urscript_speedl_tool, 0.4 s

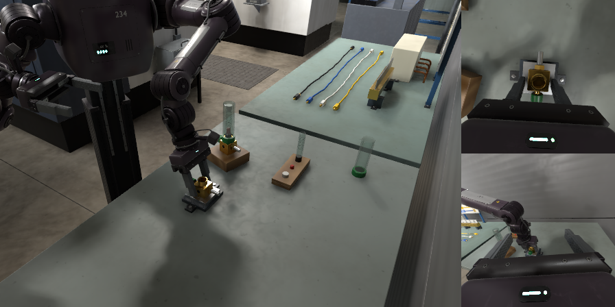R -329 328 699, 97 9 -23, -23 5 -97, 110. L -71 588 712, 24 96 -16, -53 0 -85, 54. Base. Camera 628, 1 56 83, 100 -2 0

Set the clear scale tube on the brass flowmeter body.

speedl(in_tool([0.000, 0.001, 0.001, 0.00, 0.00, 0.00]), a=5) # right
rq_move(0) # right
speedl(in_tool([0.033, -0.003, -0.102, 0.00, 0.02, 0.03]), a=5) # left
rq_move(130) # left
set_base([0.000, 0.000, 0.000])
